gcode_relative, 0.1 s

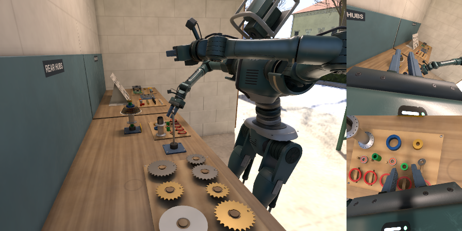R 416 -350 61, 54 19 -82, 34 -94 1, 34. L 502 107 450, 44 -90 -5, -89 -44 12, 18. Base. Camera 682 866 453, -22 -93 -30, -97 24 -2

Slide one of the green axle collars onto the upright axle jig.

T2 G91 G1 X14.2 Y20.0 Z-10.6 A-5.9 B6.8 C6.4 S18.4
